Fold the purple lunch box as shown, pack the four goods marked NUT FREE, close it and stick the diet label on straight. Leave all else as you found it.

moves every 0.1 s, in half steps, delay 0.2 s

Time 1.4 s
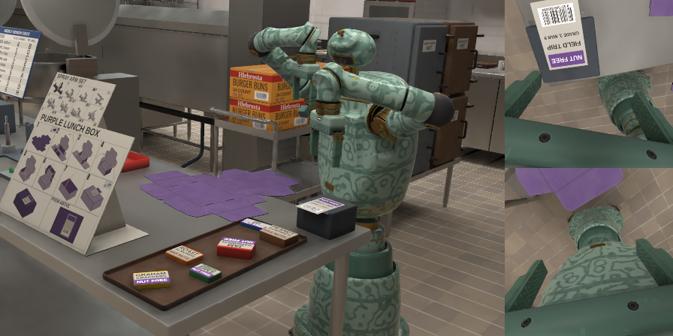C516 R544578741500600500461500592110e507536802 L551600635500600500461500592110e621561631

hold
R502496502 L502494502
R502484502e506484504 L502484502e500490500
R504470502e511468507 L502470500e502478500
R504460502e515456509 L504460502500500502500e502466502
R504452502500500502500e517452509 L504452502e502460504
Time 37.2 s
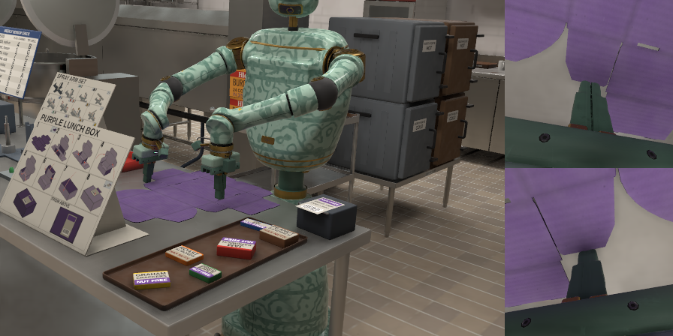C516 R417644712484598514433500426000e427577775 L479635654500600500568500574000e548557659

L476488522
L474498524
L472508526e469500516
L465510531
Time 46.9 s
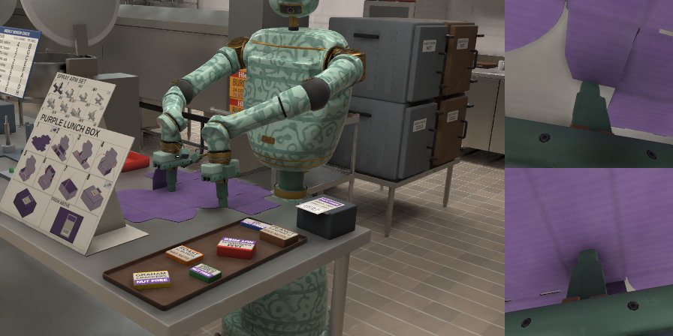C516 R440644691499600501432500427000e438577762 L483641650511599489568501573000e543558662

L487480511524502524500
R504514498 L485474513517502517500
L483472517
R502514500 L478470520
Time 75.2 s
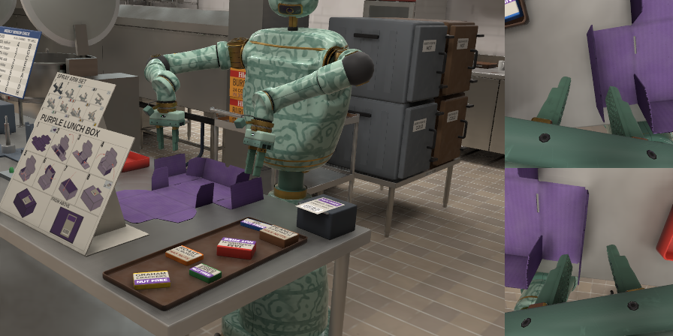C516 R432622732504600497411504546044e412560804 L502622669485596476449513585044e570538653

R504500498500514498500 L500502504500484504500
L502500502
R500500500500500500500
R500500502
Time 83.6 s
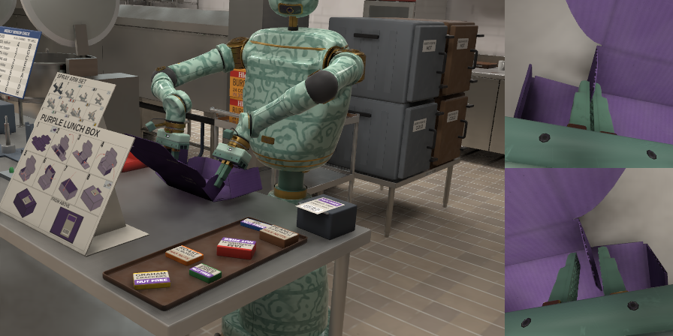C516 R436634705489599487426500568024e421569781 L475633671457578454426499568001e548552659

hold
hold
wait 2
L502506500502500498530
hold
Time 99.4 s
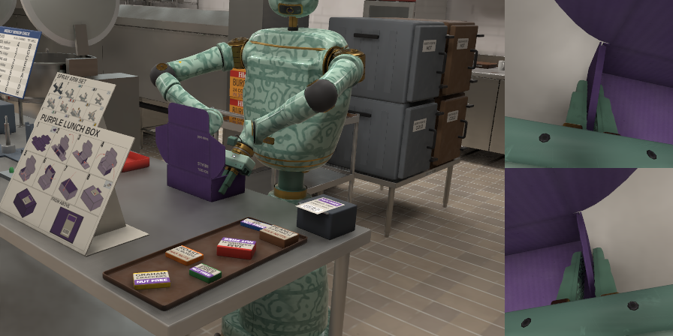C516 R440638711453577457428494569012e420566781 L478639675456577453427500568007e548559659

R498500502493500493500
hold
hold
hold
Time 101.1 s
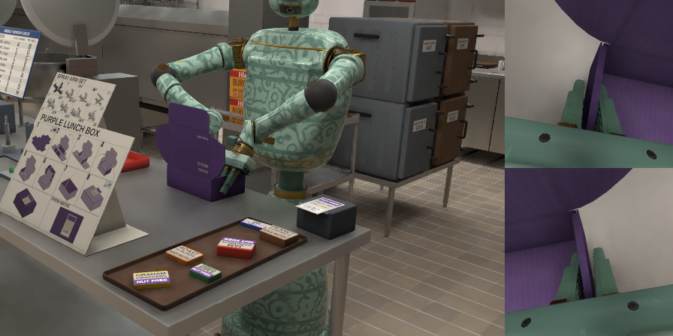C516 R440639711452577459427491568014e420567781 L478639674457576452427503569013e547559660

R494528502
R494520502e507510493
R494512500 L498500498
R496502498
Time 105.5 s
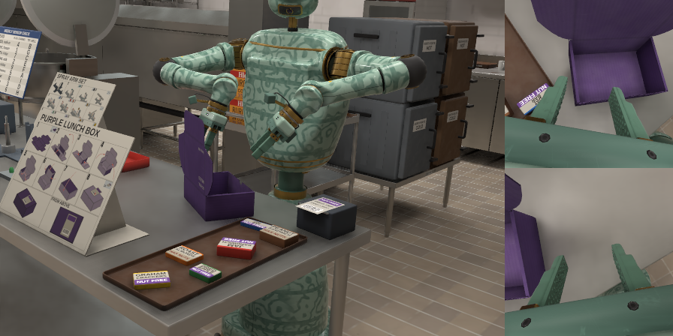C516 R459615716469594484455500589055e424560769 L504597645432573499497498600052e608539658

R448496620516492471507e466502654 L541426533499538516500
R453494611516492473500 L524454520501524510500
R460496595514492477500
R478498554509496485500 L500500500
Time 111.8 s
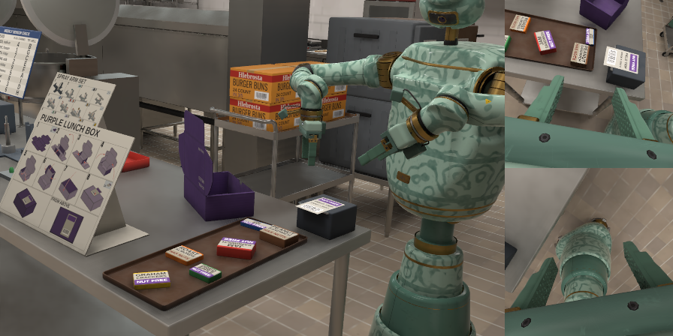C516 R545614683500600499489501599082e546558756 L565579562444564552568500573060e668542526

B519558477
B520561477
B520560477
B519558477
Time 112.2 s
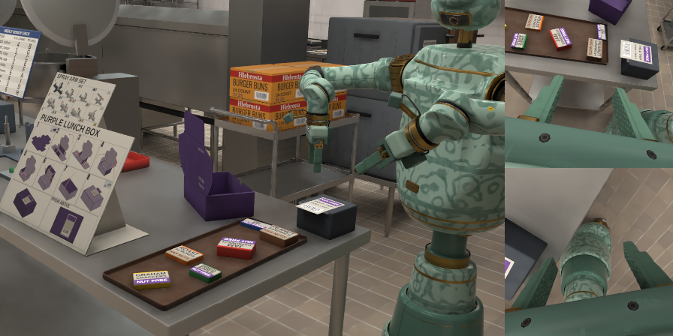C516 R548614665500600499495501600082e554558738 L560578542447564556573500568060e661542500

B518556478
B517551480
B514544483
B512538486
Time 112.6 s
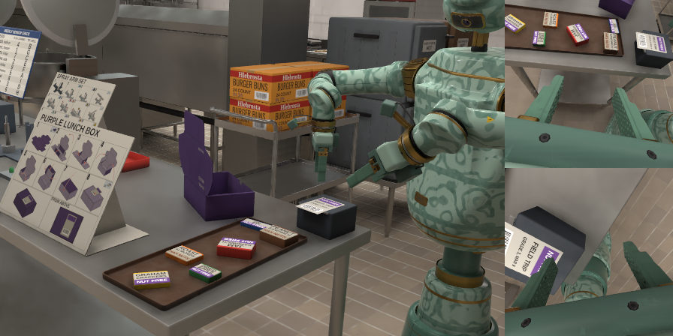C516 R550614644500600499502501600082e560558716 L553579521451564560578500563060e650542472

B509529489
B506519493
hold
B501502499
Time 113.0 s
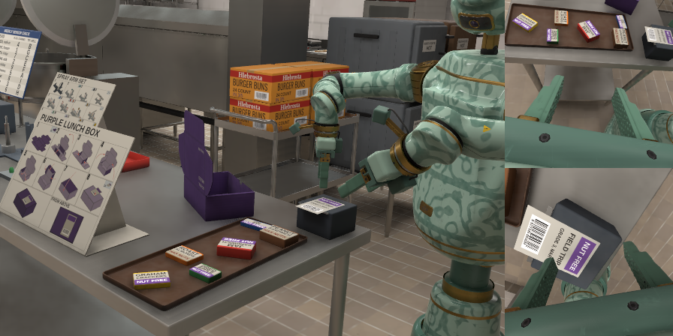C516 R550614631500600500506500600082e564558703 L548579507454564562580500560060e643542455

B503503499
B506504498
B509506497
B512508497
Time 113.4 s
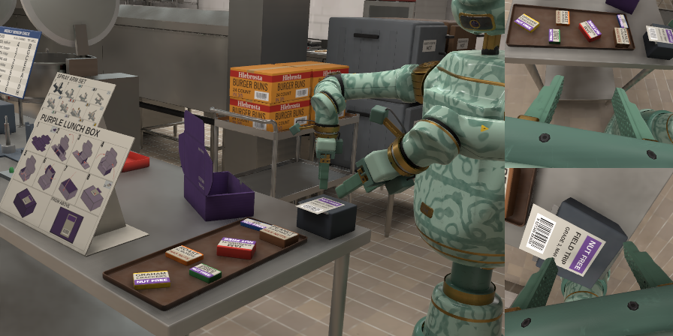C516 R550614629500600499507501600082e564558700 L547578506454564562581500559060e641542452

B514510496
B516512495
B519514494
B522516493
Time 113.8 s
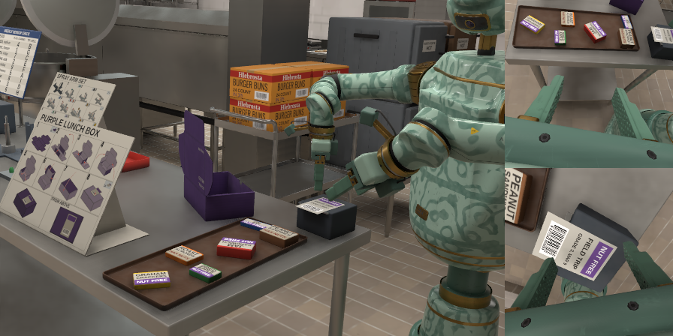C516 R546614625500600499508501600082e561558697 L541579502455564563581500558060e635542448

B523517493
B525518492
B527519492
B528520492
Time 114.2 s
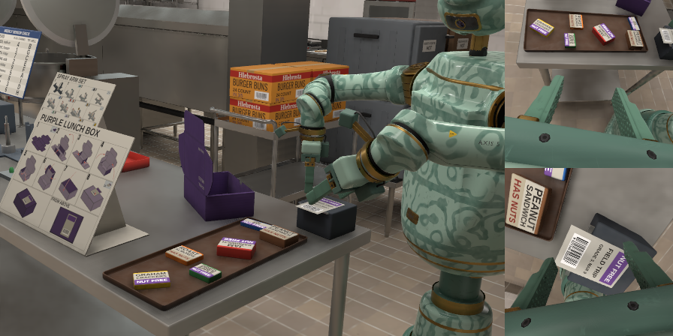C516 R538614619500600499510501599082e555558690 L532579496456564563582500557060e625542439

B529521491
B530522491
B530522491
B530522491
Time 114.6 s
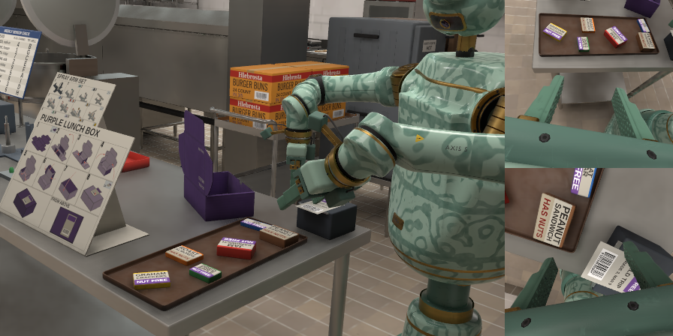C516 R528614611500600499513501599082e547558681 L518579488458564565584500554060e610542429

B531522491
B531522491
B530522491
B529521491
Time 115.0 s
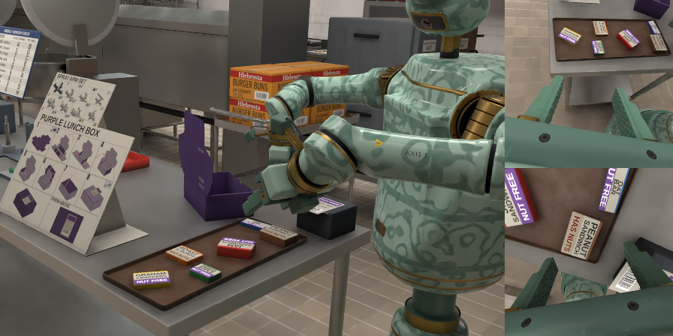C516 R518614602500600499516501599082e538558672 L504579479460564566585500552060e594542418

B529521491
B526519492
B525518492
B524518493
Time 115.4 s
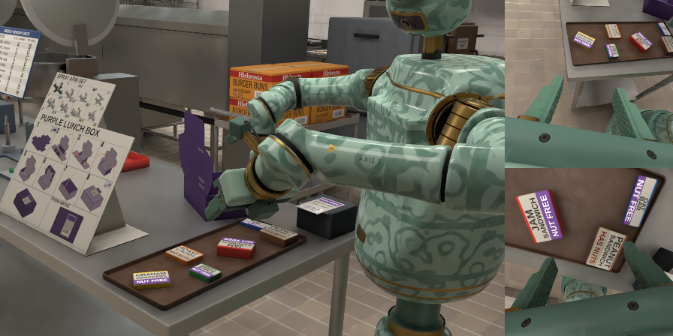C516 R507614593500600499518501598082e529558663 L490579471462564567587500549060e578542407

B522516494
B520514494
B517513494
B514511495
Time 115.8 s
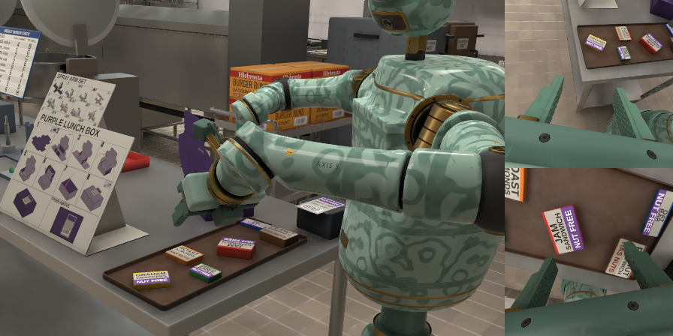C516 R498614587500600499521501598082e522558656 L478579465463564568588500548060e565542399

B512509497
B510507498
B507505498
B504503498
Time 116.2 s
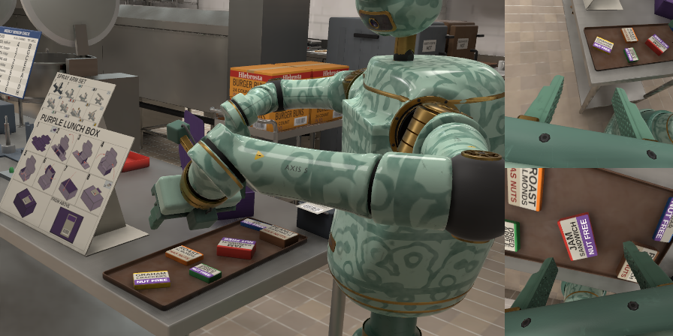C516 R492614583500600499522501598082e517558652 L471579461464564568589500546060e556542394

hold
hold
hold
hold
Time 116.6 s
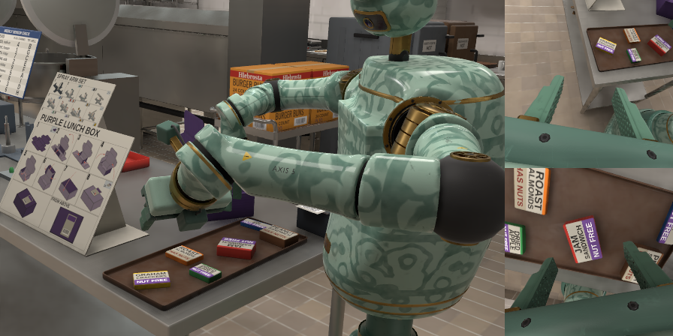C516 R490614582500600499522501597082e515558650 L468579460465564568589500546060e554542393

R504520494
R509544489
R513560485500498500500
R513570483
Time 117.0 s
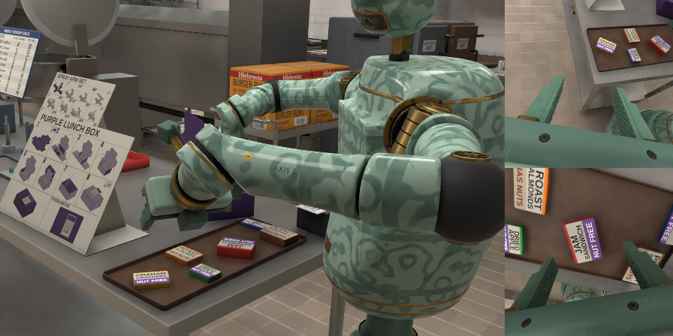C516 R491616581500600499522501597082e515559650 L468579460465564568589500546060e554542393

R511576487500498502500
R509576491
R504566496
R502552498500500500484
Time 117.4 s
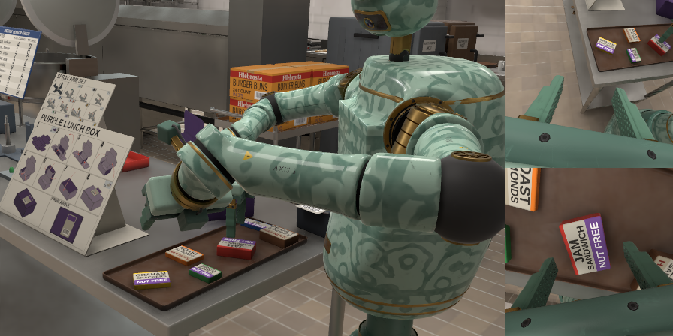C516 R493631578500600500521500598082e515568647 L468579460465564568589500546060e554542393

R500528500
R500508500500500502474
hold
hold
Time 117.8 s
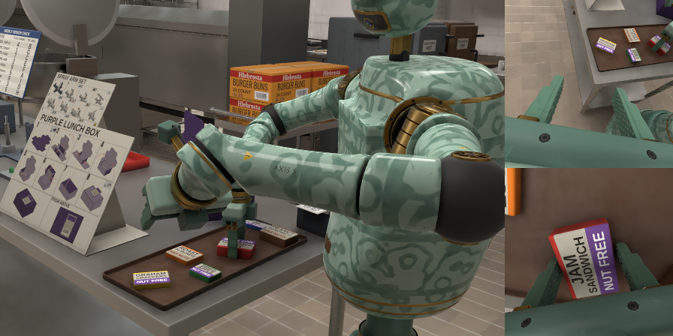C516 R494643577501600500521500598066e516575645 L468579460465564568589500546060e554542393

hold
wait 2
R500490500
R500456500
R504420506500498500500
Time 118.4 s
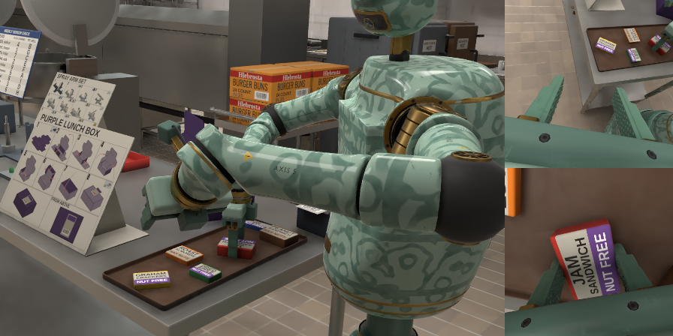C516 R494643577500600500521500598057e516575645 L468579460465564568589500546060e554542393

R513410533500488498500
R525416566500476498500
R534444599500470500500
R538468623502466500500
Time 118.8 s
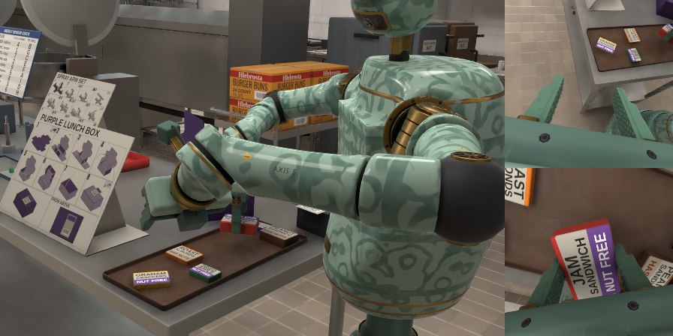C516 R495626582500600499515501599057e517566650 L468579460465564569589500546060e554542393

R523484636502464498500
R499492642502464498500
R471498638502464500500
R453500631502466502500
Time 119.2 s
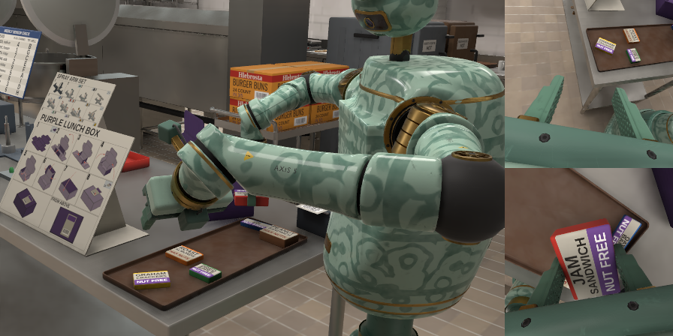C516 R501620610500600499488501599057e542554665 L469579460465564568589500546060e554542393

R444502624502470502500
R445504616502476500500
R452502602502488500500
R459502587
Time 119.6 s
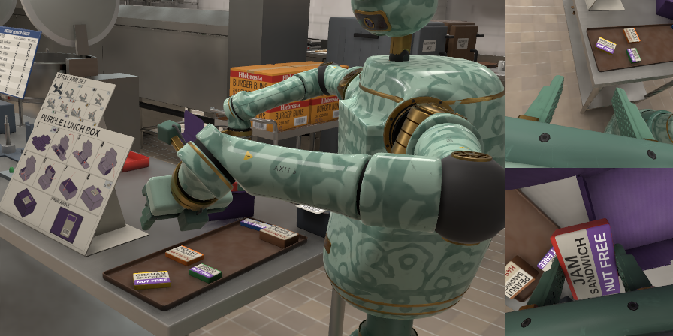C516 R491621638500600499465501594057e554548668 L468579460465564568589500546060e554542393

R476502550502500502500
R493500515
hold
R500498498
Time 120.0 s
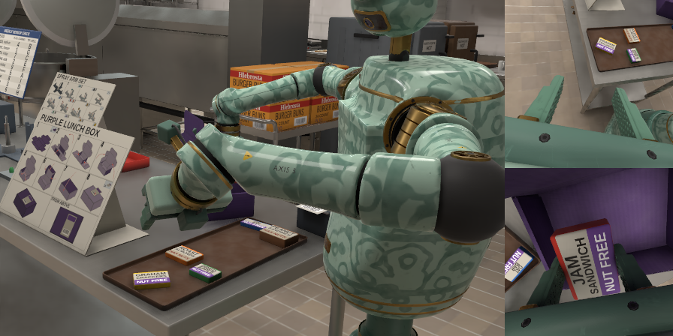C516 R484622653500600500462500592057e553548668 L468579460465564568589500546060e554542393

hold
hold
R500498498
R498498498
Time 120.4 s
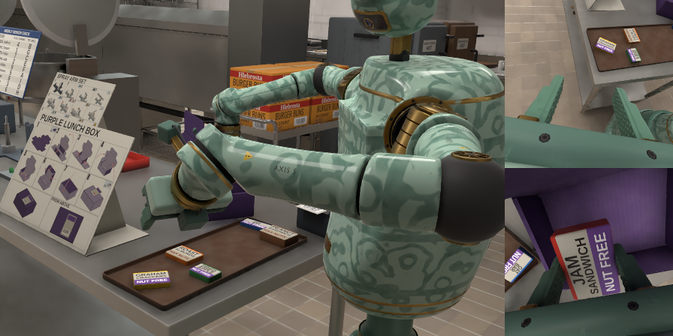C516 R484621653500600500462500592057e553548668 L468579460465564568589500546060e554542393

hold
hold
hold
R502522500
R502548500
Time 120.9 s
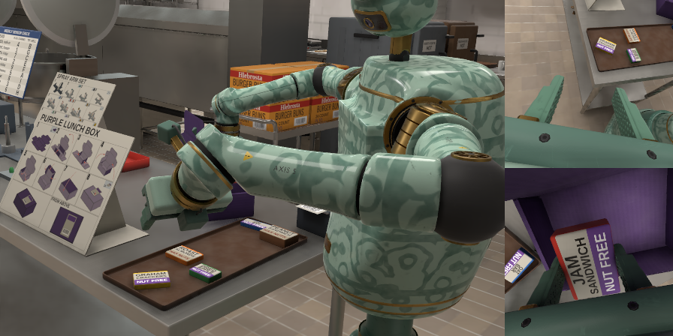C516 R483621652500600500462500592057e552549668 L468579460465564568589500546060e554542393

R500566500
R500572500
R500568500
R500556500
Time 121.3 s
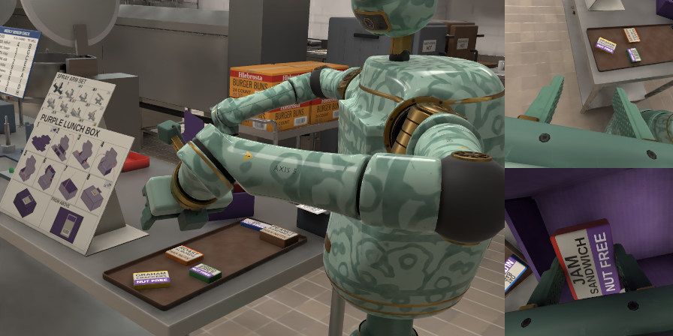C516 R483631652500600500462500592057e550551667 L468579460465564568589500546060e554542393

R502532500
R502514498
hold
R502500500500500500510
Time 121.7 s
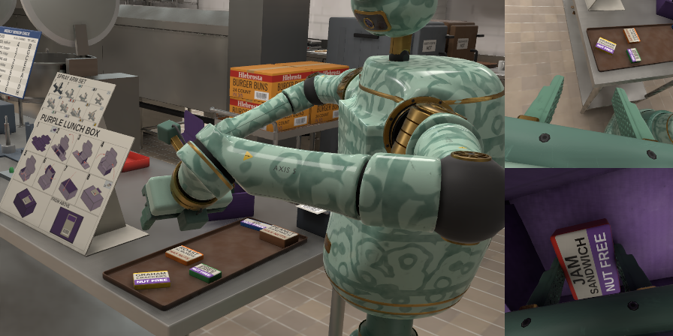C516 R483643652500600500462500592057e547555666 L468579460465564568589500546060e554542393

R500498502500500500509
R500496502
R500486500
R502472500
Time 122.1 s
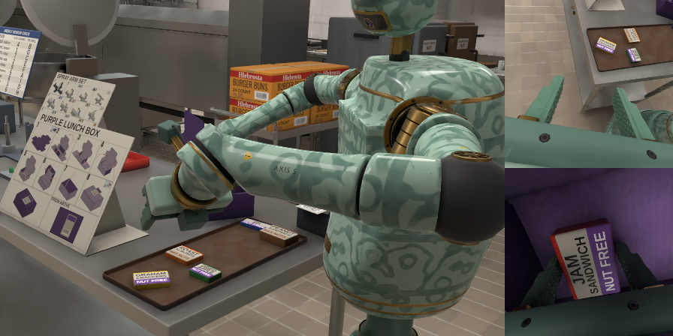C516 R483643652500600500462500592066e547555666 L468579460465564568589500546060e554542393

R502444498
R502418494
R510408479
R521412458
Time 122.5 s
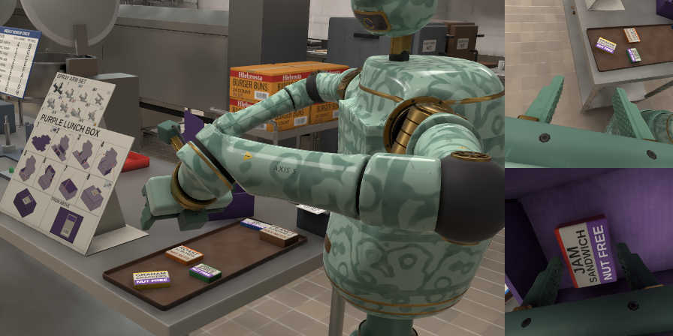C516 R484636652500600500462500592066e549553667 L468579460465564568589500546060e554542393

R538444425
R551476396
R558494378498502498500
R559500370498504498500
